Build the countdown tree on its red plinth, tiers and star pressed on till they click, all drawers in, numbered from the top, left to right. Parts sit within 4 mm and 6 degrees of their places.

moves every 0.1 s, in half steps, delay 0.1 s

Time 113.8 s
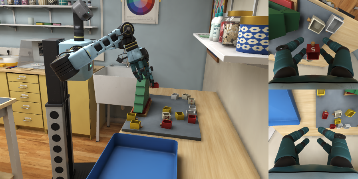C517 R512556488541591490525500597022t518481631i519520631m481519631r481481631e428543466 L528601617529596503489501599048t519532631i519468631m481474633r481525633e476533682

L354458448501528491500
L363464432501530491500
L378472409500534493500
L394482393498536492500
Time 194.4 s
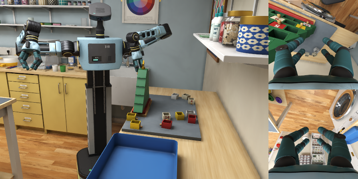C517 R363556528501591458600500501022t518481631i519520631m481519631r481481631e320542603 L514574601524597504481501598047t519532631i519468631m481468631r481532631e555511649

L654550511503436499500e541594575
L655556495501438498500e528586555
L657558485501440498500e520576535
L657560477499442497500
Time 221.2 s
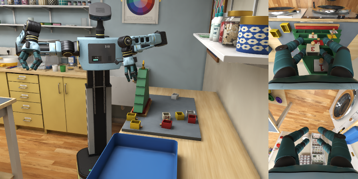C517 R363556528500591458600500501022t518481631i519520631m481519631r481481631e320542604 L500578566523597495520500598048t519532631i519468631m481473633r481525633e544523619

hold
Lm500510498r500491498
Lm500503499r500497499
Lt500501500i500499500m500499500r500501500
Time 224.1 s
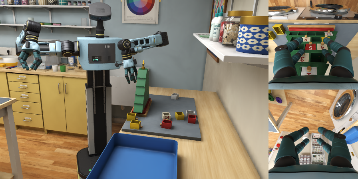C517 R363556528501591458600500501022t518481631i519520631m481519631r481481631e320542604 L500583574526596494521500598051t519534631i519466631m481467631r481533631e547523622

L483498503t500493499i500510499m500510499r500490499
L467494492500504500500t500489498i500517497m500517497r500483497
L455490474500508500500t500501500i500499500m500498500r500502500
L451482443501518503500e450486457
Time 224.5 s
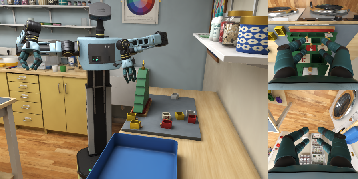C517 R363556528500591458600500501022t518481631i519520631m481519631r481481631e320542603 L497582573526596494522500598033t519526630i519477630m481477630r481523630e546523621

L458474412501526503500e443490452
L477468383499536504500e443494455
L498468366499542504500m500498500
L532474362499548504500
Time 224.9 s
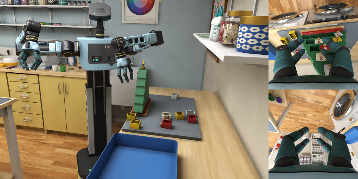C517 R363556528500591458600500501022t518481631i519520631m481519631r481481631e320542603 L491578559524597492536499593047t519532631i519469631m481468631r481532631e538521613

L562482368501550506500
L592496384501552506500
L615510404499554504500
L635524427499554504500e524530507
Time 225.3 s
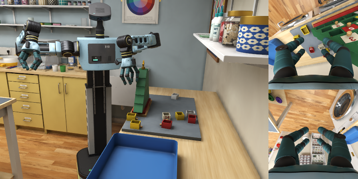C517 R363556528500591458600500501022t518481631i519520631m481519631r481481631e320542603 L499576538517598489559499580047t519532631i519469631m481468631r481532631e532525609

L648534447499554502500e535530516
L655544469499552502500e543532522
L656552486497550501500e550538529
L654562504498550499500e553538536
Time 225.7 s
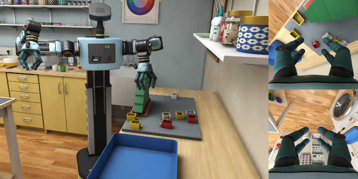C517 R363556528501591458600500501022t518481631i519520631m481519631r481481631e320542604 L522581529511598485580500559047t519532631i519469631m481468631r481532631e537530610

L651568519498550499500
L648574534497550498500
L641578544497548498500
L631582552495546497500
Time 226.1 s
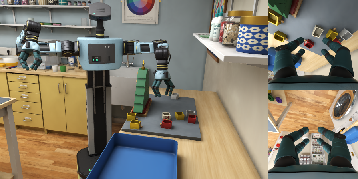C517 R363556528501591458600500501022t518481631i519520631m481519631r481481631e320542604 L545592531506598482594500535047t519532631i519469631m481468631r481532631e546536617

L620584554494544498500
L599578547496536499500
L575570538496528499500
L547556524498518499500
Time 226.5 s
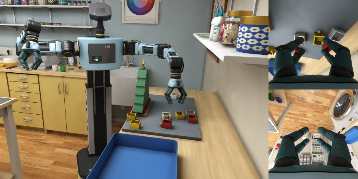C517 R363556528501591458600500501022t518481631i519520631m481519631r481481631e320542604 L564606538502598478599501512047t519532631i519469631m481468631r481532631e554543626

L523540516
L509522508
Le498496499
L501502503
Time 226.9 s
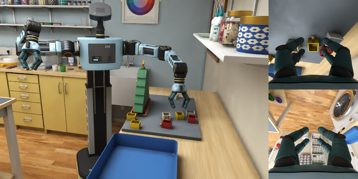C517 R363556528500591458600500501022t518481631i519520631m481519631r481481631e320542604 L568612541501598478600500506047t519532631i519469631m481468631r481532631e555547628

hold
hold
hold
hold
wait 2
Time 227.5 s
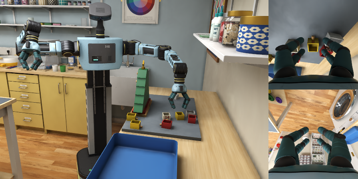C517 R363556528500591458600500501022t518481631i519520631m481519631r481481631e320542604 L568612541501598478600500507047t519532631i519469631m481468631r481532631e555546628

L499498502
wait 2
L498506503t500498500i500504500m500504500r500496500
L498518503t500493499i500510498m500510498r500490498
L499534502t500497500i500504500m500504500r500496500
L499544502t500501500i500498500m500499500r500501500
L499544502i500495501
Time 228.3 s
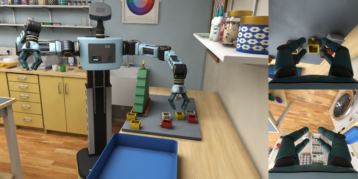C517 R363556528500591458600500501022t518481631i519520631m481519631r481481631e320542604 L568615541501598478600500507037t519527630i519475630m481474630r481526630e555547627

L499536502
L499522502
hold
hold
